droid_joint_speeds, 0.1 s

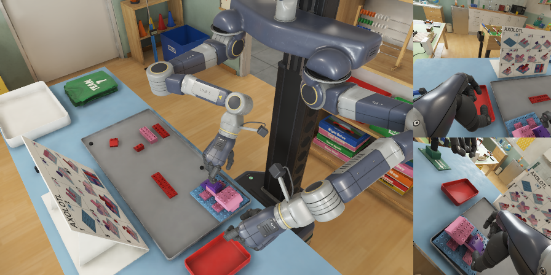R joints -3 84 -90 100 47 -91 90, 400 116 888, 0 0 -100, 97 23 0, 37, tips 16 10 116, 16 80 113, 6 44 74, -10 40 66, -21 39 60. L joints 79 98 -102 88 140 -42 4, 513 304 950, -4 -68 -73, -99 -5 10, 15, tips 17 -26 107, 17 -67 108, 6 -44 74, -10 -40 66, -22 -39 59. Torso joints 500. Base. Camera 830 625 1649, -45 -60 -67, -78 63 -4

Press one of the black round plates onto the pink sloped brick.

[0.92, -0.06, -0.18, 0.73, -0.05, 0.54, -0.64, 0.77, 0.007, 0.045, -0.002, 0.004, -0.039, 0.003, 0.000, 0.000, 0.000, 0.000, 0.000, 0.000, 0.000, 0.000, 0.000, 0.00, -0.02, -0.01, 0.00, -0.01, 0.00, -0.01, 0.84, 0.000, 0.000, 0.000, 0.000, 0.000, 0.000, 0.000, 0.000, 0.000, 0.000, 0.000, 0.000, 0.000, 0.000, 0.000, 0.006, 0.000, 0.000, 0.00]
